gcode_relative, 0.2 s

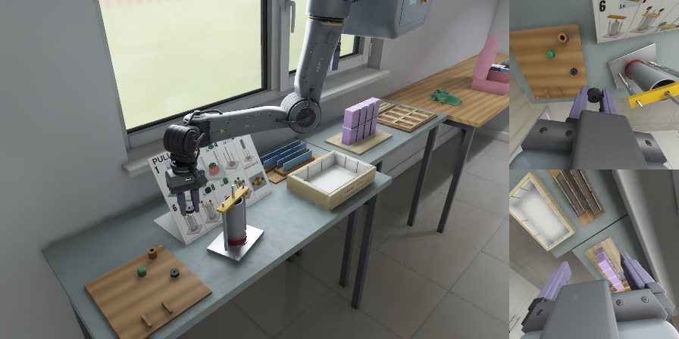R 289 -224 405, 0 0 -100, 86 -50 0, 94. L 230 616 194, 0 1 -100, -41 -91 -1, 26. Base. Camera -437 1136 799, 55 -66 -51, -78 -63 -2

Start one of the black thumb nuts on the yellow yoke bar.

T2 G91 G1 X-23.9 Y-39.0 Z18.8 A0.1 B-0.1 C2.3 S16.2
